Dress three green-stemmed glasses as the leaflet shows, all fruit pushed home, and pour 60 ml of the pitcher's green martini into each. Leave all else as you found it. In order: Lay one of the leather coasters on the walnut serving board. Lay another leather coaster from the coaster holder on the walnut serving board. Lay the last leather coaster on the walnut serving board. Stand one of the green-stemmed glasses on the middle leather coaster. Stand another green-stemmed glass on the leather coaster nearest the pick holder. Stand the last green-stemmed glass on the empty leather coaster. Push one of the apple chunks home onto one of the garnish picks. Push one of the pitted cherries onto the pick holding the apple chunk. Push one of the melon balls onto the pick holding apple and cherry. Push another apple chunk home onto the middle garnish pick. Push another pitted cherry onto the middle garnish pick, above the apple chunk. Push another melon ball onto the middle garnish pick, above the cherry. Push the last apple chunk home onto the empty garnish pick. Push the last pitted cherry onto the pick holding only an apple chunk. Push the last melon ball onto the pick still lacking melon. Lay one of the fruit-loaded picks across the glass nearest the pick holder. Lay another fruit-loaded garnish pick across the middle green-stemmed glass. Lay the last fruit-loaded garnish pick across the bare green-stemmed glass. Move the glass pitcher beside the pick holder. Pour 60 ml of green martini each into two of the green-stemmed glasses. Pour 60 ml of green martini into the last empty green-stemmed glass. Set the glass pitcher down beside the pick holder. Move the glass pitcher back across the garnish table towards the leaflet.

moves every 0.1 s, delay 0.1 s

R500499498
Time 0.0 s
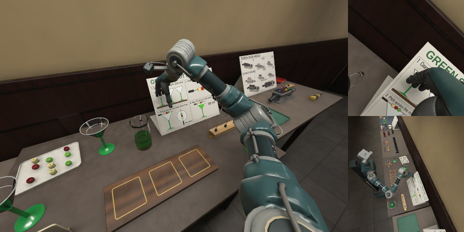C537 R490567369500600500447500585096t515488623i521606624m504606625r487607622l472604602e568564327 E468537

R500497498
R500492499e500493500
R499485499e500485500
R499478498e500480500
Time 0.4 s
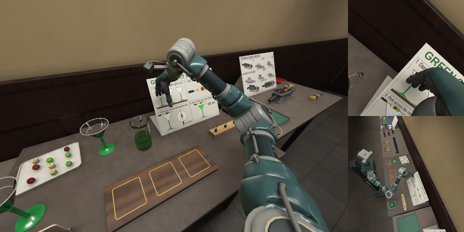C537 R490566369500600500447500585096t515488623i521606624m504606625r487607622l472604602e568564327 E468537

R499474498e499478500
R500474499e500477500
R500475499e500477500
R500477498e500478500
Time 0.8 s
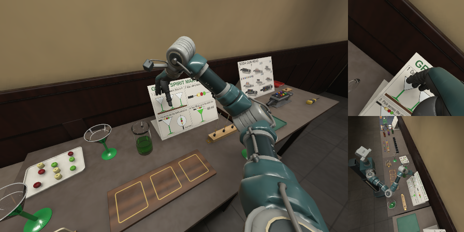C537 R490565369500600500447500585096t515488623i521606624m504606625r487607622l472604602e567564327 E468537

R500479498e501480499
R499479498e501479499
R499476499e500477500
R500477498e500478500
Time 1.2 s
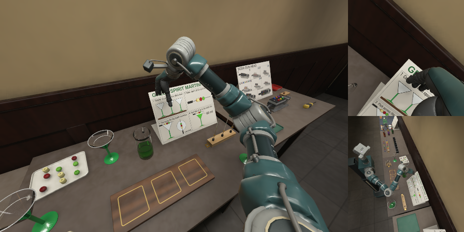C537 R490566369500600500447500585096t515488623i521606624m504606625r487607622l472604602e567565327 E468537

R500479498e501480499
R500479498e502479499
R500480499e502478499
R500486498e504483498
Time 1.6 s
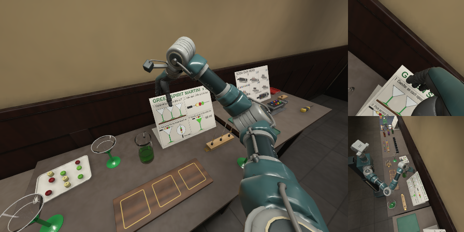C537 R490566369500600500447500585096t515488623i521606624m504606625r487607622l472604602e567565327 E468537

R499494498
hold
R499499499
hold
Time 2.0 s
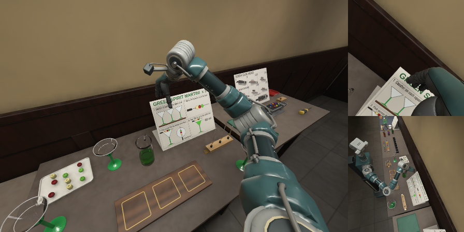C537 R490568369500600500447501585096t515488623i521606624m504606625r487607622l472604602e568564326 E468537

hold
E502501
E518512
E544529
E569545
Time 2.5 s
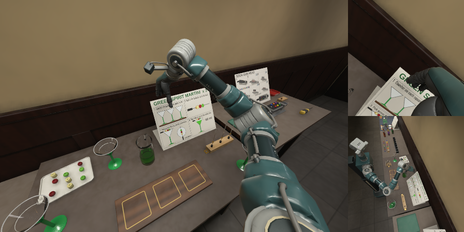C537 R491567369500600500448500585096t515488623i521606624m504606625r487607622l472604602e569564326 E469537

E575549
E557538
hold
hold
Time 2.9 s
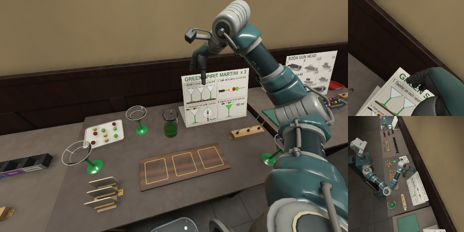C547 R531563369500600500473500596096t515488623i521606624m504606625r487607622l472604602e594560306 E485547

hold
hold
hold
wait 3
Ri501500500m501500500r500484501l500495502
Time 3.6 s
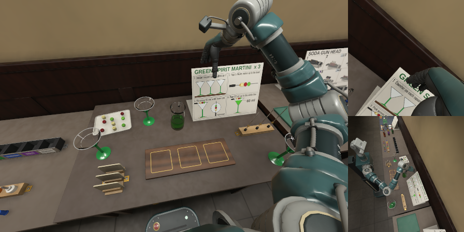C549 R537562368500600500477500597096t515488623i521606624m504606625r487607622l472604602e597559302 E487549

Ri502500500r500456492l502471507
Ri502500500m502500500r502438465l506442491
Rr503453448l507442463
Rr502479458l505468455
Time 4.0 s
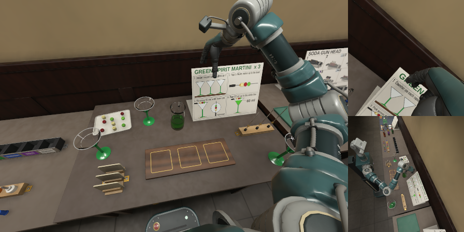C549 R537562368500600500477500597096t515488623i523605624m506606625r488549601l475557603e597559302 E487549

Rl501493470
Rl500500490
Rr500500498l501500498
Rr500500498l501500498 B495503499
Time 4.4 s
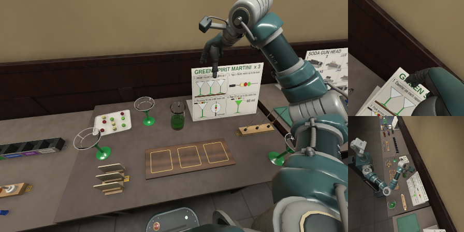C549 R537562368500600500477500597096t515488623i523606624m506606625r490540570l479538564e597559302 E487549

Rr500500498 B485510497
Rr500500498l500500498 B472519495
Rl500500498 B461527492
B453532491
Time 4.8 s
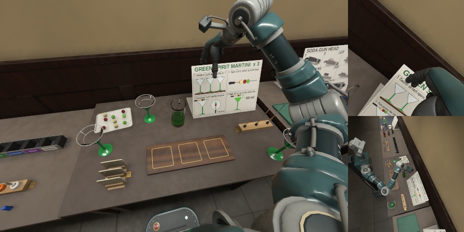C550 R537562367500600499477501597096t515488623i523606624m506606625r490540567l479539561e597559303 E487549

Rr500501499 B448535490
Rl500500499 B447536490
B450534490
B456530491
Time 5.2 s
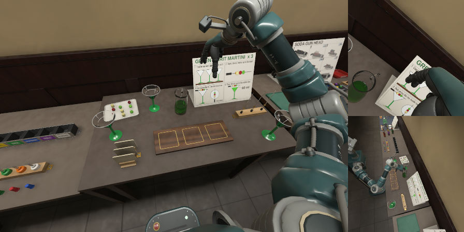C549 R537562368500600500477500597096t515488623i523606624m506606625r490540566l479539560e598559306 E487549

B465524493
B476516495
B488508498
hold
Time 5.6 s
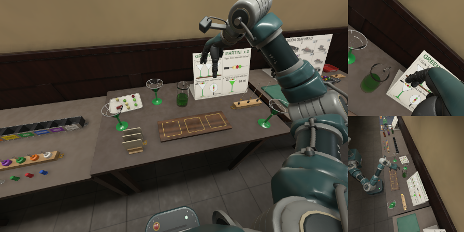C549 R538562369500600500477500597096t515488623i523606624m506606625r490540566l478539560e598559304 E487549

hold
hold
hold
R498497495
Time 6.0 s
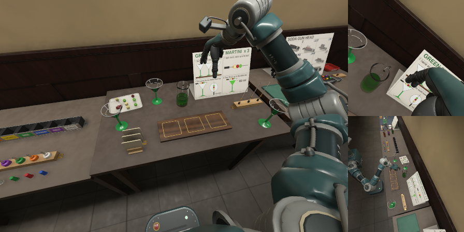C549 R537562368500600499477501597096t515488623i523606624m506606625r490540566l478539560e597559302 E487549

hold
hold
hold
R498509500495503505500t500502500i500495501m500498500
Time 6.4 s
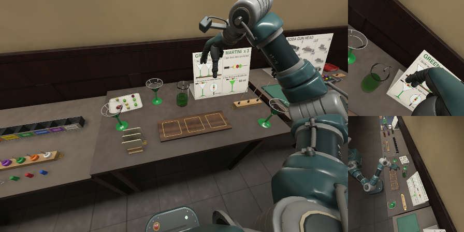C549 R537562368500600500477500597096t515488623i523606624m506606625r490540566l478539560e598559302 E487549

R496518500489507511500t500507501i500490501m500493500
R493525501484511516500t500512501i501486501m500488500
R489525500482515518500t500514501i501488500m500488500
R484521497482519516500t500511500i500489500m500488500
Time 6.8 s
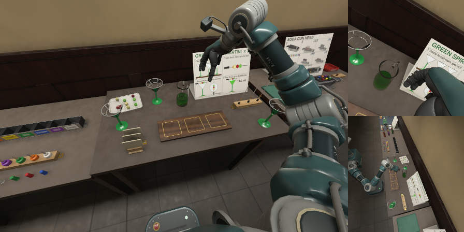C549 R535570368483597484487514598083t515497624i524593626m506597625r490540566l478539560e597562302 E487549

R479513494482522513500t500510500i500489500m500488500
R474506492482524510500t500511500i500488500m500488500
R472502491482525508500t500513500i500489500m500488500
R471499491482526507500t500511500i500488500m500488500e485496512
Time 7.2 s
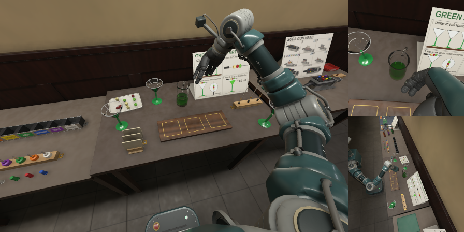C549 R525574365459586470513539591054t515511624i524578626m506582625r490540566l478539560e593565305 E487549

R472497491482526506500t500510500i500487500m500488500e488491510
R473495491481525506500t500509500i500488500m500488500e489483510
R474494492480524506500t500510500i500494500m500489500e490480509
R476492494478523507500t500509500i500497500m500495500e488485509
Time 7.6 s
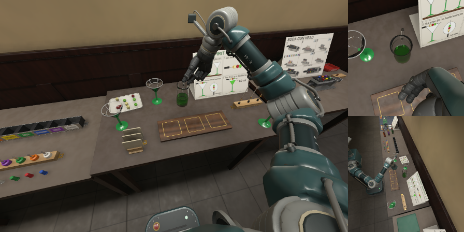C549 R514573362440573467538563568027t515524625i524564626m506567626r490540566l478539560e587562309 E487549

R478492495477521508500t500504500m500497500e487488509
R480491497475519509500t500500499e486490509
R481489498474517509500t500504499i499497499m500496499r500500499l500500499e485495508
R483488500473515510500t500502500i500500499m500499500r500499500l501500500e485495508
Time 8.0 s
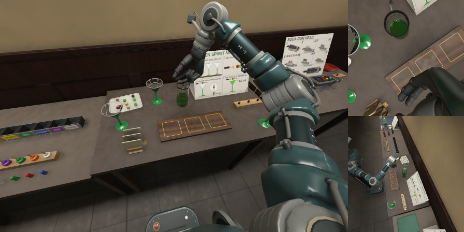C549 R504569360423553466545584530018t515529624i524562626m506562626r490540566l478539560e582556313 E487549

R485489501473513511500i500499499m500499499r500499500e488496506
R486490502473513511500i500501500m500501500r500500501e486502507
R487491502472512510500e484507507
R487495502471511509500
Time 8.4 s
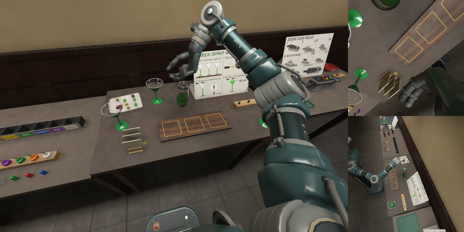C549 R498563361410528466534593487015t515531624i524561625m506561625r490540566l479539560e577554316 E487549

R489498503470511508500
R490502503469510506500
R491504504469509505500
R491507504469508505500
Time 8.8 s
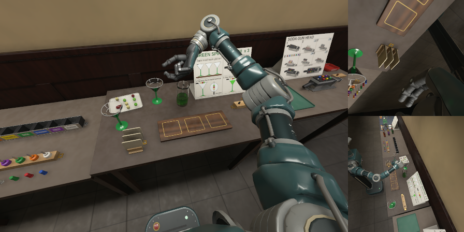C549 R493562364404505474520580444015t515531624i523561625m506561625r490540566l479539560e570558318 E487549

R491509505469508504500
R490511504470509503500
R489511503471511502500
R487511501472513501500
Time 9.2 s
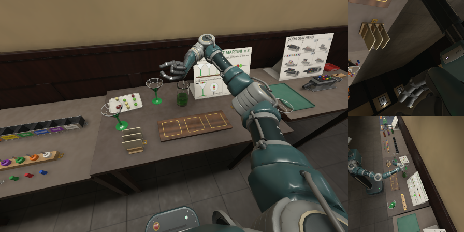C549 R490565366401492487507549413015t515531624i523561625m506561625r490540566l479539560e565565319 E487549

R484510499473514499500
R480509497475516498500
R477508497476518496500
R475508496478521494500
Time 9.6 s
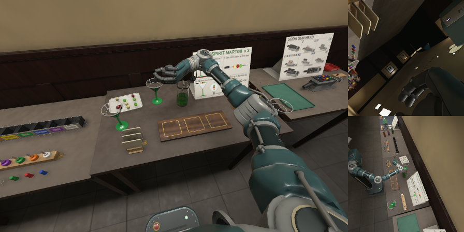C549 R482570368401494512488514402015t515531624i523561625m506561625r490540566l479539560e569574316 E487549

R473508494479522492500
R471508493480523491500
R470508493480523491500
R472509493480524491500e515487496
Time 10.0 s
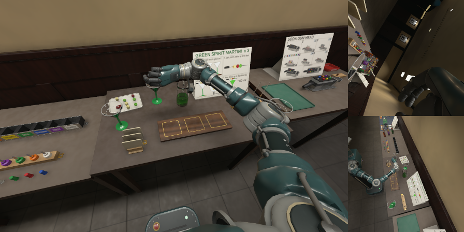C549 R472574367410513541458488410015t515531624i523561625m506561625r490540566l479539560e577578311 E487549

R476511493479524491500
R482513493479523492500
R487515493478522494500
R493518494477522496500
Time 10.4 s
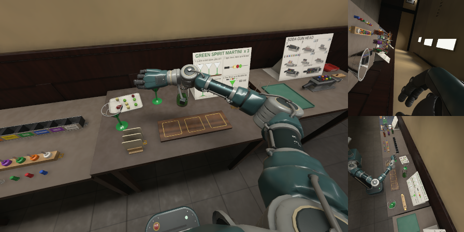C549 R464581366429539559429470436015t515531624i523561625m506561625r490540566l479539560e582571311 E487549

R498520494477522497500
R504522494476521499500
R508522494476521500500
R509522491475521500500
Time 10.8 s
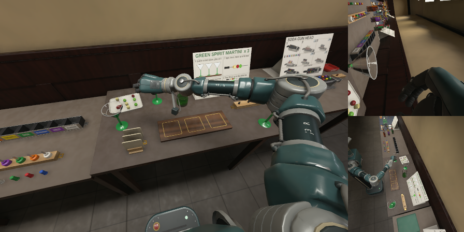C549 R465590364449561561414456473015t515531624i523561625m506561625r490540566l479539560e584553313 E487549

R507518489475522499500
R503513485475522498500
R499508481475521497500
R494503475475521497500
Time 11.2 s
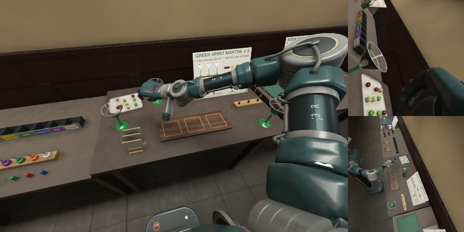C549 R468598359467581548412455516015t515531624i523561625m506561625r490540566l479539560e576532313 E487549

R489500469477522496500e460454495
R486500464480524497500e465472498
R484504460483526498500e470491504
R483508457486528499500e465502509
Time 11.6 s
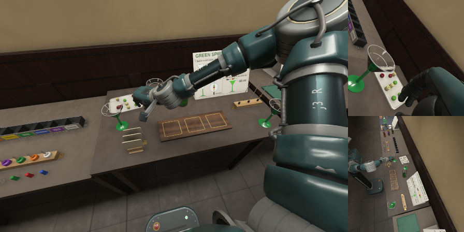C549 R465599346482594528423469556015t515531624i523561625m506561625r490540566l479539560e562514312 E487549

R482511454489530499500e452502509
R481513452491531500500
R481513453492531500500e444519510
R483512458493528500500e454534513
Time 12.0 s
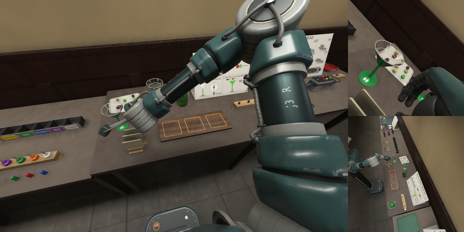C549 R459604328493598519454480586015t515531624i523561625m506561625r490540566l479539560e544515315 E487549

R487509467494522500500e463533509
R492505480497513500500
hold
hold
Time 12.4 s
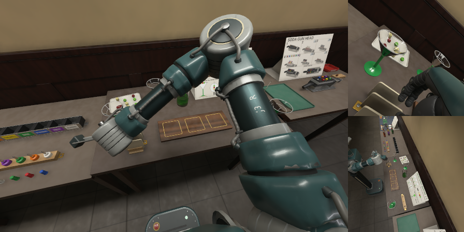C549 R456607317497599514478486597015t515531624i523561625m506561625r490540566l479539560e529525319 E487549

hold
hold
R499500499
R498500499
R498500498
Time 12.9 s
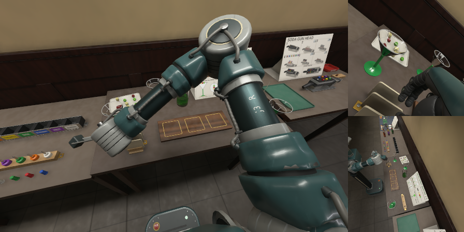C549 R455607317497599514478486597015t515531624i523561625m506561625r490540566l479539560e529526319 E487549

R498500498
hold
hold
hold
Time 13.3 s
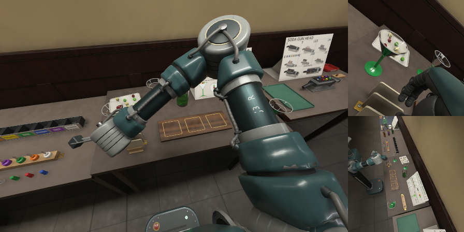C549 R455607317497599514478486597015t515531624i523561625m506561625r490540566l479539560e528526319 E487549

R499511499
R498522499
R498529498
R498528498t500503500i500499500m500498500e495526506
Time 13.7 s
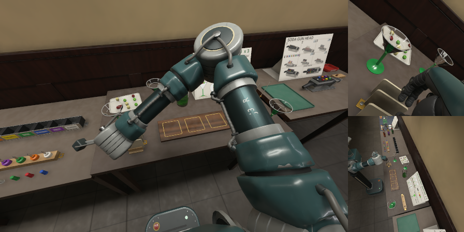C549 R455613317497599514478486597015t515531624i523561625m506561625r490540566l479539560e527529319 E487549

R499525498t500505500i500497500m500496500e500532507
R499521499t500505500i500496500m500496500e504533507
R500513499t500505500m500496500
Rt500505500i500496500m500496500
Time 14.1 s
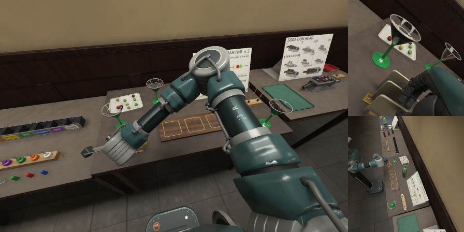C549 R454623316497599514478486597007t515536624i523558625m506558625r490540566l479539560e526541322 E487549

Rt500504500i500496500m500496500
Rt500505500i500496500m500495500
Rt500500499i500496500m500501500
Rt500506498i500499500m500498499r500500499
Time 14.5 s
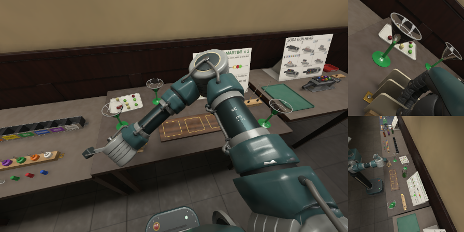C549 R454623316497599514478486597001t515538625i524555625m506554626r490540566l479539560e526543322 E487549

R499500499t501513495i499497498m500495497r500500497l500500498
Rt502519493i498494497m500492496l500500497
Rt502518493i498493496r500500497
Ri498492497m499491496r500500497l501500497
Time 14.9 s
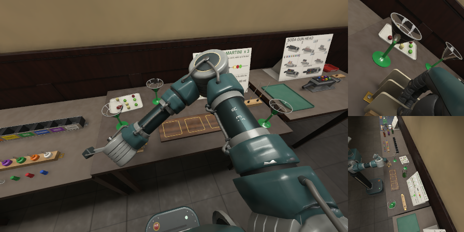C549 R454623316497599514478486597000t515541624i523555625m507555625r490540564l479539558e526543322 E487549

Rr500500497
Ri499492497r500500497l501501498
Rr500500497l500501498
hold
Rr500501497l500500498
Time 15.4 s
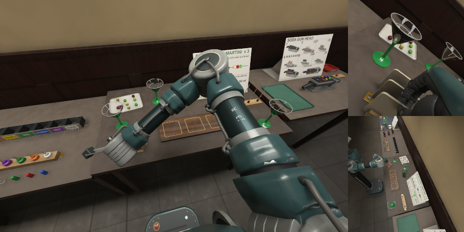C549 R454623316497599514478486597000t515541624i524555625m506554625r490540560l479540554e526543322 E487549

hold
R500499499l500501498
hold
Rt502516494r499501499
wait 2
R500487499r500502499l500501499
R501473499
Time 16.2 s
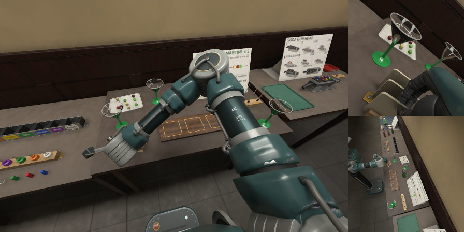C549 R455623316497599514478486597000t515540624i524555625m506554625r490541557l478541551e526543322 E487549

R506465501
R514469503e523478499
R530480509501500501500e537483499
R545493514503500501500e549489499
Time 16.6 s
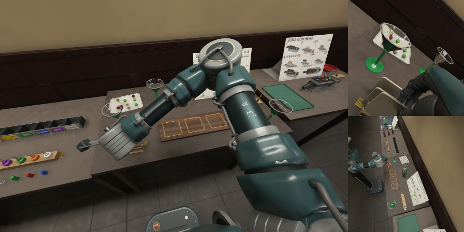C549 R457611317497599514478486597000t515540624i524555625m506554625r490543556l478542551e532535322 E487549

R553501516506500501500
R554504516509500502500
R554506516512501502500e554506494
R554507515514501502500
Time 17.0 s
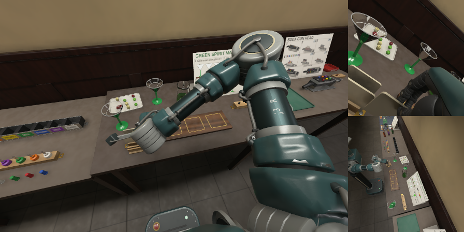C549 R477610324495598521478478595000t515540624i524555625m506554625r490543556l478542551e553533321 E487549

R553507514515500503500e561524485
R553508514515500503500e573539477
R554508515516500503500e578548464
R554508515516500503500e577544452
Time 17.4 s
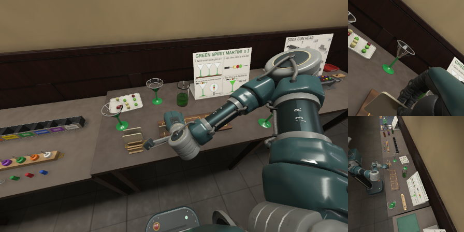C549 R499613331491591540480459589000t515540624i524555625m506554625r490543556l478542551e578542315 E487549

R554508515516500503500
R553507515516500503500e561530434
R553507516517500504500e552526431
R555509516517501503500e541516437
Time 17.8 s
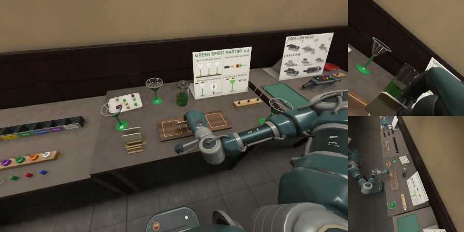C549 R520615339486580559483440578000t515540624i524555625m506554625r490543556l478542551e606556294 E487549

R554509516517500503500e527503452
R553508516516500503500e517497466
R553508516516499503500e510496477
R552508515516499504500
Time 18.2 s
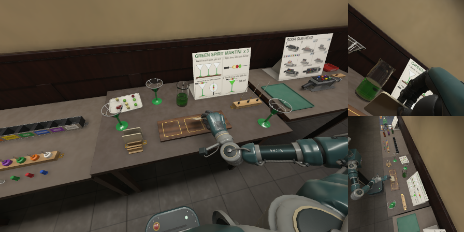C549 R543619347484564576486423562000t515540624i524555625m506554625r490543556l478542551e618560274 E487549

R550510514515500503500
R543512512513500503500
R527517508509500502500
R511520503
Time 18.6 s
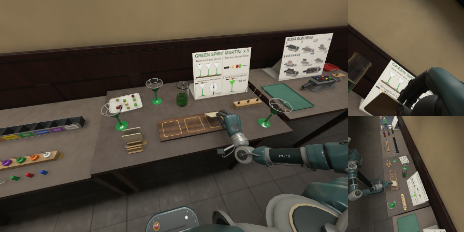C549 R563622353481546587490411545000t515540624i524555625m506554625r490543556l478542551e619561270 E487549

R502514501
hold
R499500499
hold
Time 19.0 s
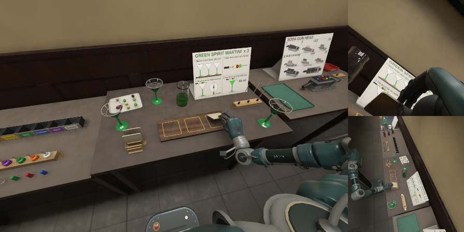C549 R566628355480543588491410542000t515540624i524555625m506554625r490543556l478542551e617564274 E487549

R499500499t501512496i499495498m499493496
R499503499t500504499i500498500m500498499
R499507498t500499500i500501500m500501500
R500509498t500499500i500501500m500502500
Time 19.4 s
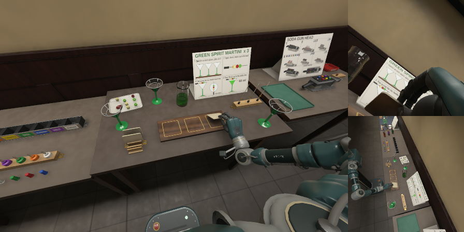C549 R566629355480543588491410542000t515540624i524555625m506554625r490543556l478542551e617564275 E487549

R500510498t500499500i500502500m500502500
R499510498t500498500i500503500m500502500
R499510498t500497500i500503500m500503500
R500509498i500501500m500502500
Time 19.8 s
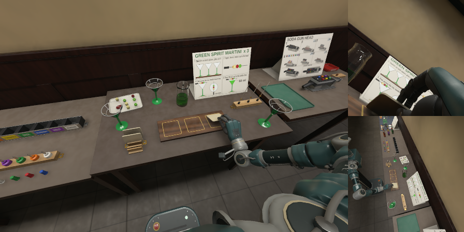C549 R566633354480543588491410542004t515538625i524557625m506557626r490543556l478542551e615567277 E487549

R500508498
R499505498
R499502499
hold
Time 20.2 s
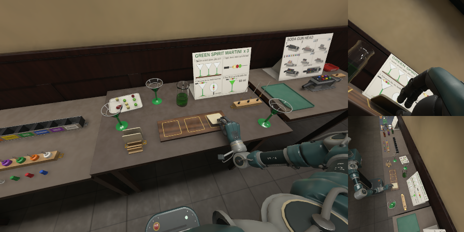C549 R567636354480543588491410542009t515535625i524558625m506559626r490543556l478542551e614569279 E487549

hold
R502499487e504502491
R502498477t500499500i500501500m500502500e507500486
R495496475499501498500t500497500i500503500m500503500r500499502l500499501e507497487
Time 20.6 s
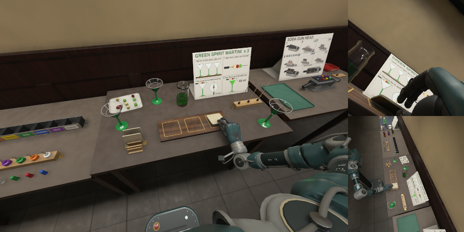C549 R567637351481543588491410542009t515535625i524558625m506559626r490543556l478542551e615569277 E487549

R481492484498502495500r500498506l501498505
R460487500495503491500r500498504l501497505
R443482513492504489500i500501500r500497504l501499506
R434478520490504490500r500499505
